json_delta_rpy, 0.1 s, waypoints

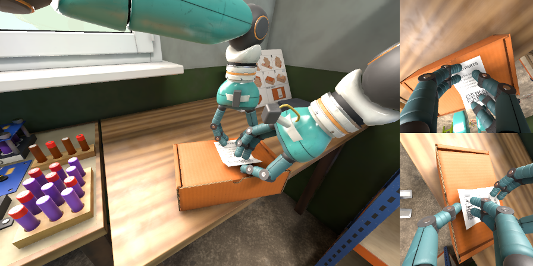R 441 -96 94, 33 53 -78, 92 0 39, 15, tips 0 -17 146, 12 15 146, -12 15 146. L 523 -82 91, -3 1 -100, -28 -96 -1, 18, tips 0 19 146, 12 -16 146, -12 -17 147. Base. Head 0 31. Camera 195 0 307, 86 0 -51, 0 -100 0

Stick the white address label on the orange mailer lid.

{"right": {"position": {"x": -2.3, "y": -1.2, "z": -1.6}, "rotation": {"roll": 3.5, "pitch": 0.5, "yaw": 0.0}, "thumb": {"thumb_x": 0.0, "thumb_y": 0.6, "thumb_z": 0.0}, "index": {"index_x": 0.0, "index_y": 0.1, "index_z": 0.0}, "middle": {"middle_x": 0.0, "middle_y": 0.1, "middle_z": 0.0}}, "left": {"position": {"x": -0.3, "y": 1.4, "z": -5.9}, "rotation": {"roll": 0.1, "pitch": 0.4, "yaw": -0.4}, "grip": 0.18, "thumb": {"thumb_x": 0.0, "thumb_y": 1.6, "thumb_z": -0.1}, "index": {"index_x": 0.0, "index_y": -9.0, "index_z": 3.0}, "middle": {"middle_x": 0.0, "middle_y": -0.4, "middle_z": 0.3}}, "base": {"forward": 0.1, "left": 0.3, "turn_left": 0.0}, "head": {"pan": -0.1, "tilt": 0.0}}
